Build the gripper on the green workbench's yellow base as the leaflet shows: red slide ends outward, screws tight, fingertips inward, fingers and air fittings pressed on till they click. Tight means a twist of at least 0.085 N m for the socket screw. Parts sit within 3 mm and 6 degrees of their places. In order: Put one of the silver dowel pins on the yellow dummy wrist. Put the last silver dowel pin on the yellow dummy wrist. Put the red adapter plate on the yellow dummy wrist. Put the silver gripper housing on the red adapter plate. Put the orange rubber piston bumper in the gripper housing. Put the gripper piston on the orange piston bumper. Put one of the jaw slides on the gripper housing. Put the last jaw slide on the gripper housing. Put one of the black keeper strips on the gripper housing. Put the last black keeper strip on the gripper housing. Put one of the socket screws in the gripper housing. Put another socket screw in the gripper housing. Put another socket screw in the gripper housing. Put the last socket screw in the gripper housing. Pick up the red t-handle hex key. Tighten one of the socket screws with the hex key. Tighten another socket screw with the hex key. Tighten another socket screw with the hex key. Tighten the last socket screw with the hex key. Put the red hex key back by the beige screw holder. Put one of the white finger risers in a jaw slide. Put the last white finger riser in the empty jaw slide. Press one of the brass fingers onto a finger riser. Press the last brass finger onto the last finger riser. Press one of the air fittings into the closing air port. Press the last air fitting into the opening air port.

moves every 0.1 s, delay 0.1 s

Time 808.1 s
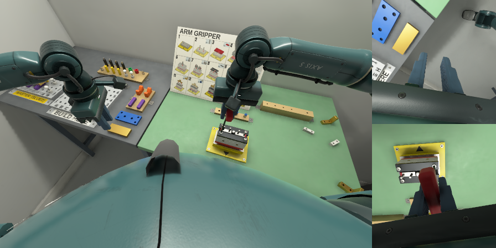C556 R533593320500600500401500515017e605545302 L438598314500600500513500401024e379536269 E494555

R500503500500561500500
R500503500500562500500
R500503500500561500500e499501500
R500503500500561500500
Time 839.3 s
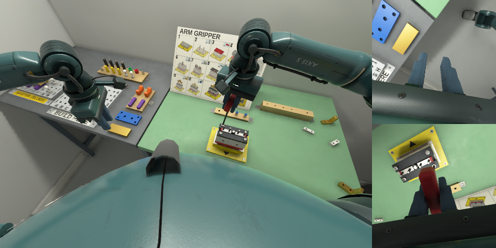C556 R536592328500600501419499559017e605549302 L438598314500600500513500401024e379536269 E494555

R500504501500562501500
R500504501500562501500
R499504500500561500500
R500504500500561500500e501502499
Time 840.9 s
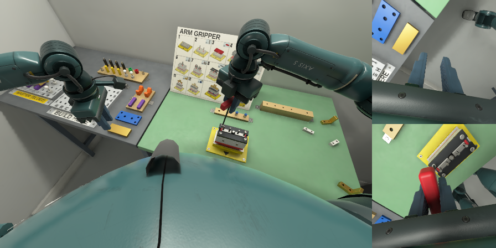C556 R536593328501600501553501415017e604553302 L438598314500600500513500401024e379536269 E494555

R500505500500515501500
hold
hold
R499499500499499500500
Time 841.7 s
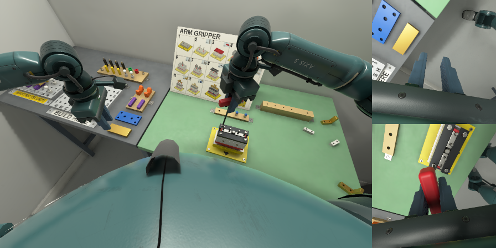C556 R536591328500600500537500407017e604552301 L438598314500600500513500401024e379536269 E494555

R499499501500440500500
R499500500501439500500
R500500500501440500500
R500500500500439500500
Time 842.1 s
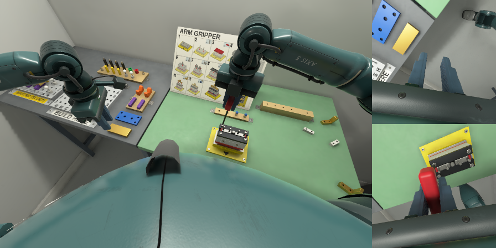C556 R536590328500600501594500466017e604551302 L438598314500600500513500401024e379536269 E494555

R500499500500439500500
R500499500500440500500
R500500500500440500500
R500500500500439500500
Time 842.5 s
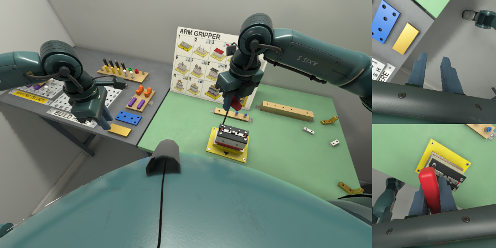C556 R536590328500600501586500551017e605550302 L438598314500600500513500401024e379536269 E494555

R500500500500439500500e502494500
R500500500500439500500
R500499500500439500500
R500500500500439500500
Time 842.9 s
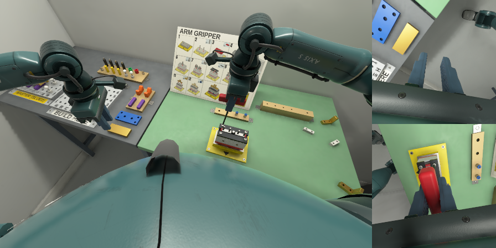C556 R536590328500600501516499599017e605548302 L438598314500600500513500401024e379536269 E494555

R500500500500439500500
R500500500500439500500
R500499500500439500500
R500499499500440500500
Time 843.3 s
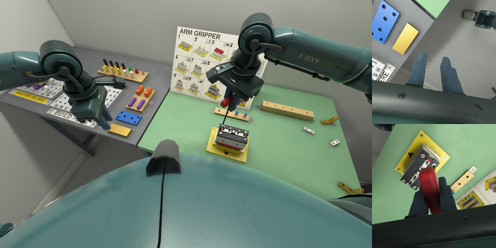C556 R536590328499600500434499575017e605548302 L438598314500600500513500401024e379536269 E494555

R500500499500439500500
R500500500500439500500
R501500500500439500500
R501499500500439500500
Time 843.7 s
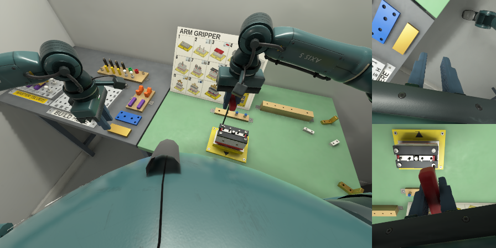C556 R536590328499600500400499497017e605547302 L438598314500600500513500401024e379536269 E494555

R500499500500443500500
R500500500500463500500e499496501
hold
hold
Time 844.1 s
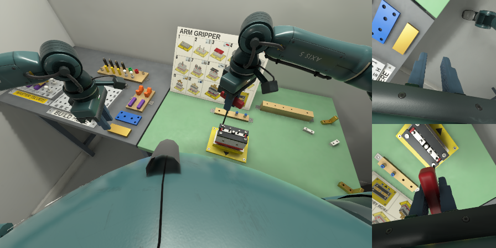C556 R536590328500600500429500430017e605546302 L438598314500600500513500401024e379536269 E494555

R500500500500500500500
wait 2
R500503500
R500507500501499500500
R500509500
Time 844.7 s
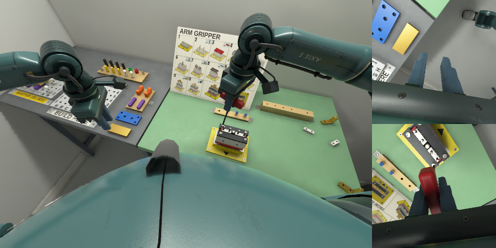C556 R536590328500600500430500428017e605546302 L438598314500600500513500401024e379536269 E494555

R500508500500504500500
R500506501500525500500
R499504501500547500500
R500504500500558500500
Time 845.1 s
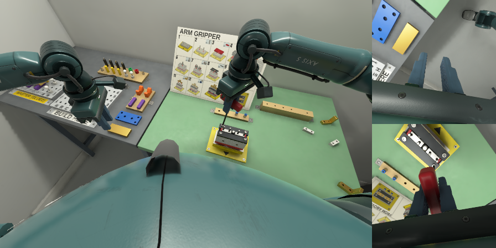C556 R536593328500600500416500445017e605547302 L438598314500600500513500401024e379536269 E494555

R500504500500561500500
R500504500500561501500
R500504500500562501500
R500504500500561500500e501502499
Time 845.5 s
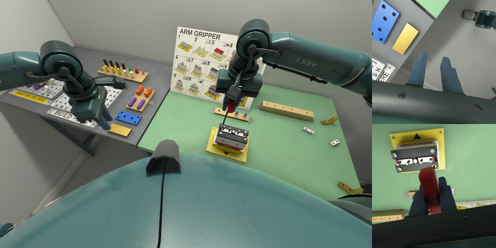C556 R536593328500600500404500529017e605549302 L438598314500600500513500401024e379536269 E494555

R500504501500562500500e501502499
R500504501500562500500e501503499
R500504500500562501500
R500504500500562500500
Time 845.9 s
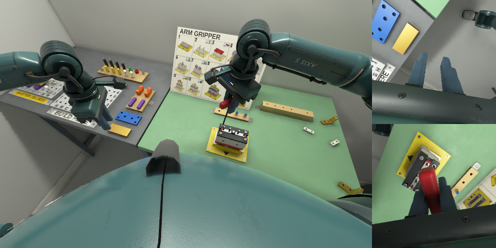C556 R536593328500600501451499587017e605549302 L438598314500600500513500401024e379536269 E494555

R500504500500561500500
R500504500500561500500
R500504500500562500500
R500504500500562500500
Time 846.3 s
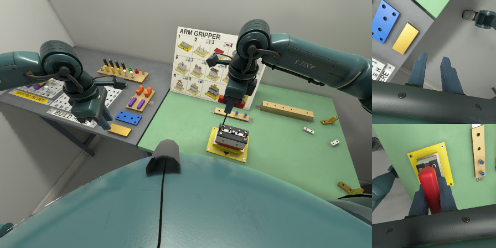C556 R536593328500600501546499589017e605551302 L438598314500600500513500401024e379536269 E494555

R500504500500562501500
R500504500500561500500
R500504500500561500500
R500504500500562500500e500504499
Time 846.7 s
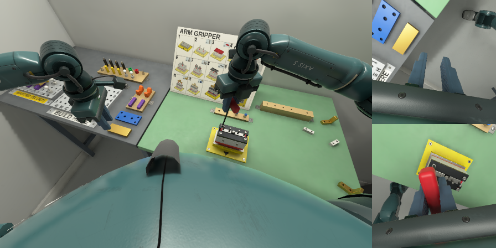C556 R536593328501600501598499521017e604553301 L438598314500600500513500401024e379536269 E494555

R500504500500562500500e501502499
R500504500500561500500
R500504500500562500500
R500504500500562501500e502497499
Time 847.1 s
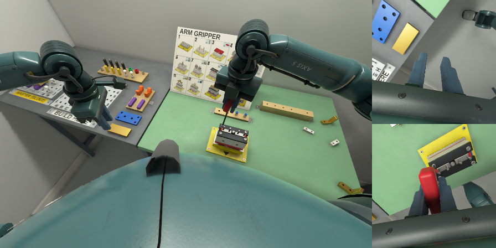C556 R536593328501600501585500447017e604554302 L438598314500600500513500401024e379536269 E494555

R500504500500558501500e502493500
R500504500500537500500e503498499
R500504500500515500500
hold
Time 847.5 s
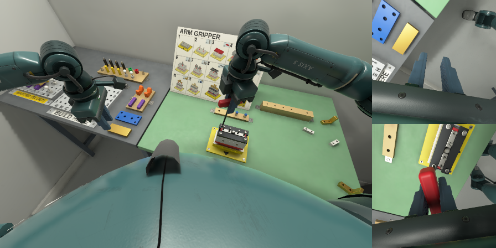C556 R536593328501600501525500403017e604553302 L438598314500600500513500401024e379536269 E494555

hold
R500499500500499500500
R500494500500494500500
R500492500500475500500
R500494500500455500500
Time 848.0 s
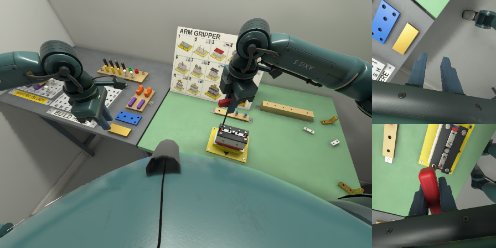C556 R536592328501600500526500404017e604552301 L438598314500600500513500401024e379536269 E494555

R500498500500444500500
R500499501500440500500
R499499501500439500500
R499500500500439500500
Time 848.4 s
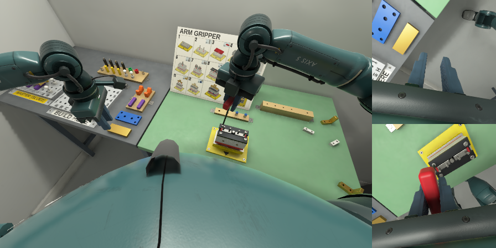C556 R536590328500600501584500447017e604551302 L438598314500600500513500401024e379536269 E494555

R499500500500439500500
R500500500500439500500
R500500500500439500500
R500500500500439500500
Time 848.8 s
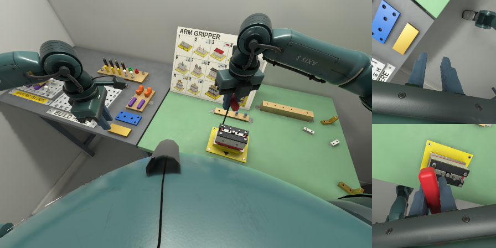C556 R536590328500600501595499531017e604550302 L438598314500600500513500401024e379536269 E494555

R500499500500440500500
R500499500500439500500e502493500
R500500500500439500500
R500500500500439500500
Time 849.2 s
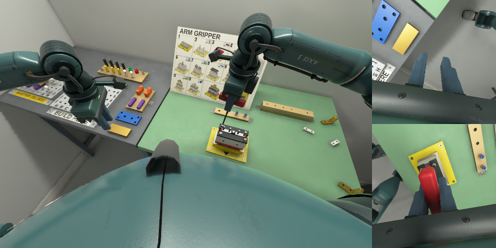C556 R536590328500600501547499588017e605548302 L438598314500600500513500401024e379536269 E494555

R500500499500440500500
R500499500500439500500
R500499500500439500500
R500500500500439500500
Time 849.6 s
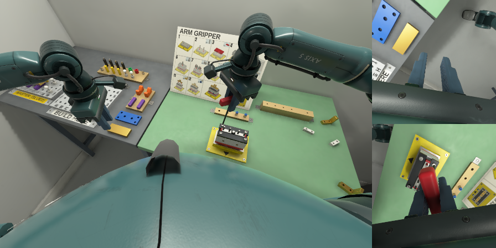C556 R536590328499600501452499588017e605547302 L438598314500600500513500401024e379536269 E494555

R500500499500439499500
R500500500500439499500
R500499500500439500500
R501500500500439500500
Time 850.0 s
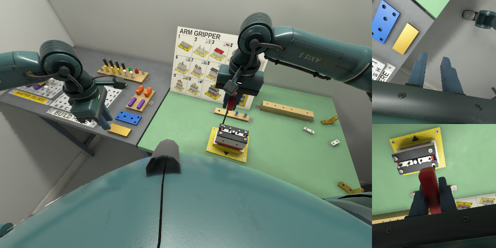C556 R536590328500600501402500518017e605547302 L438598314500600500513500401024e379536269 E494555

R501500500500440500500
R500500500500444499500
R500499500500464499500
R500499500500486500500
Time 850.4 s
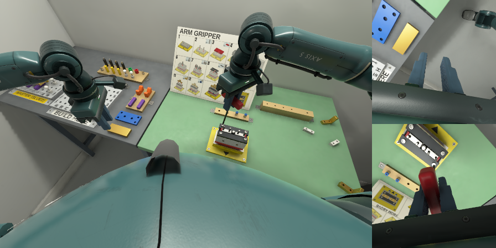C556 R536590328500600500422500437017e605546302 L438598314500600500513500401024e379536269 E494555

R500500500
R500500500500500500500
R500501500
R500504500
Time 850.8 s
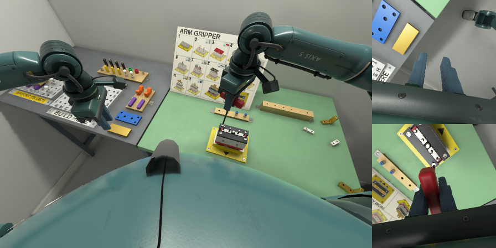C556 R536590328500600500431500428017e605546302 L438598314500600500513500401024e379536269 E494555

R500508500
R500509500
R500508500500503500500
R500506500500523500500e501501499
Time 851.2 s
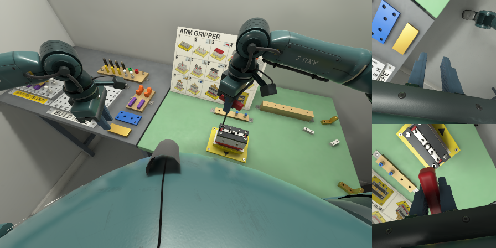C556 R536592328501600500430500428017e605547302 L438598314500600500513500401024e379536269 E494555

R500504500500545501500e500501499
R500504500500556501500e500502499
R500504500500559500500e501503499
R499504500500560500500
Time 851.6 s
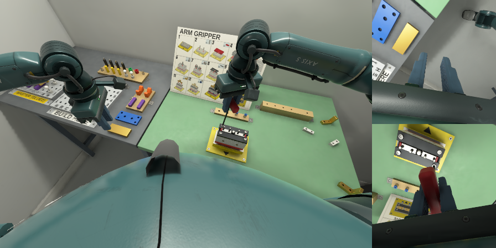C556 R536593328500600500401500483017e605547302 L438598314500600500513500401024e379536269 E494555

R500504500500559500500
R500504500500559501500
R500504500500560501500
R499504500500559500500
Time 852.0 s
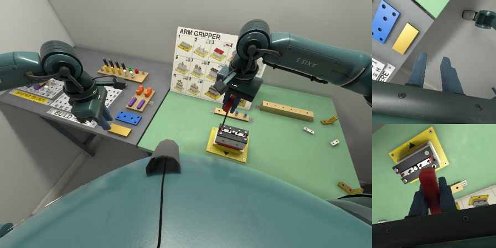C556 R536593328500600500422499563017e605549302 L438598314500600500513500401024e379536269 E494555

R499504500500559500500
R500504500500559500500
R500504500500559501500
R500504500500559501500e500502499
